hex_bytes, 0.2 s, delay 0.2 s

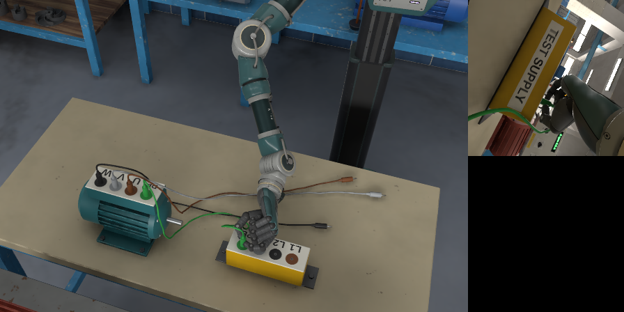R 19 1069 682, -80 22 -55, 56 -3 -83, 3, tips 16 34 106, 18 59 109, 7 45 63, -10 43 56, -22 42 51. Base. Camera 1163, 0 75 67, 100 0 0

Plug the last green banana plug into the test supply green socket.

800800800800800800D877FF79A81E7F38707F48007F384E8018018237FF805828800800800
